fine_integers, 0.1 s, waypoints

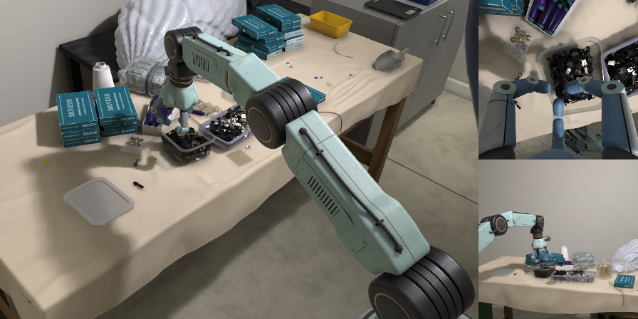R 395 -598 89, 11 -14 -99, -98 13 -12, 26, tips 0 -21 133, 18 11 132, -18 10 133. Camera 315 438 796, -7 -78 -62, -100 4 7
39469,-59797,8928,20499,-23528,2704,2581,0,-2088,13288,1796,1059,13234,-1821,1043,13259

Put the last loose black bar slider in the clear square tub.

44132,-52395,8853,18553,-25393,4264,2571,0,-2106,13282,1827,1088,13231,-1856,1073,13256
